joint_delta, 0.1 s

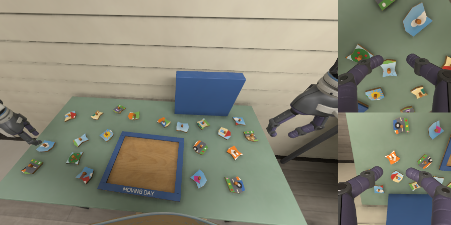R joints 144 40 -124 124 -71 33 78, 320 -288 326, 0 0 -100, 0 100 0, 33, tips 0 -25 146, 0 24 146. L joints 112 74 -127 82 -70 5 -37, 346 588 144, 8 5 -100, 69 72 9, 33, tips 0 26 146, 0 -24 147. Torso joints 506. Base. Head 5 48. Camera 99 8 633, 66 5 -75, 8 -100 0

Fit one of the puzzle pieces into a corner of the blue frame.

R500500500500500500500501t500500500i500501500 L458521501454520520565501t500500500i500499500 B500500500
